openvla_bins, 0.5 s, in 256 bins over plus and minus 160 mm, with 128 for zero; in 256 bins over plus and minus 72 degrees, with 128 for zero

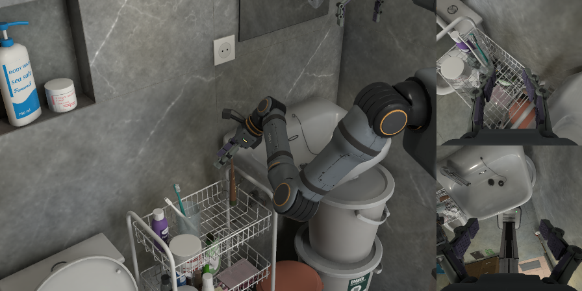R 430 -375 1626, 3 85 53, 97 -15 18, 106. L 8 37 1616, -63 60 49, 17 -52 84, 51. Camera 1874, -3 -85 -53

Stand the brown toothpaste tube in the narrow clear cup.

128 128 128 128 128 128 255 160 117 158 125 142 104 123
